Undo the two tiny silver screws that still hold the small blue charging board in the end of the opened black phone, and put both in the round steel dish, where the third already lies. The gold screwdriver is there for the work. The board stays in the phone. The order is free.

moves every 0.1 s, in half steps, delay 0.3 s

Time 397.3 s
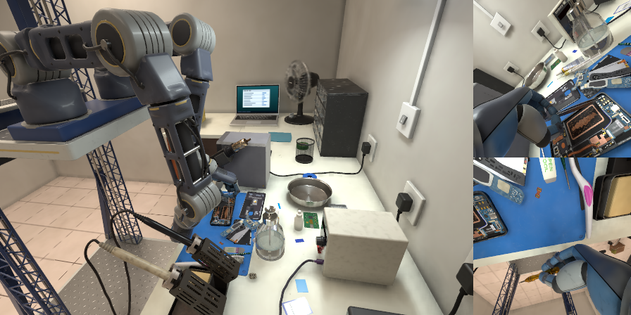C527 R448619378455535582479585452000t516533603i521546605m505545605r491532550e452501361 L484621408509600497401508494000t514469590i516457592m505464559r492466552e466499428

Li501503498
Lm500500499
Lr500500499
hold
hold
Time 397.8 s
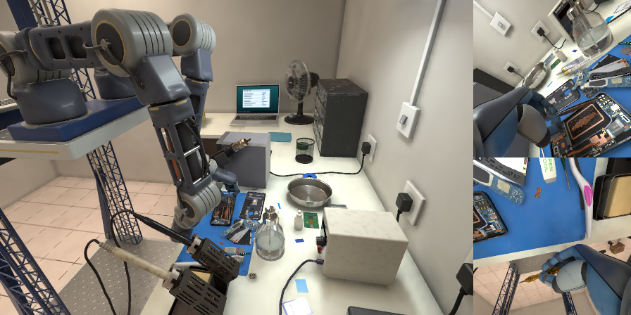C527 R448619378455535582479585452000t516533603i521546605m505545605r491532550e452501361 L484621408509600497401508494000t514469590i516457592m505464559r492466552e466499428

hold
L500500502
hold
hold
hold
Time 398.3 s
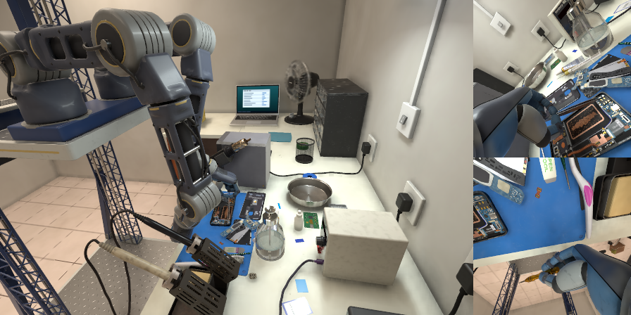C527 R448619378455535582479585452000t516533603i521546605m505545605r491532550e452501361 L484621408509600497401508494000t514469590i517458592m505464558r492466551e466499428

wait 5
Lt501496498m500499499r500500499
Li500504498m500499498
Lr500499498
Lm500500498
hold
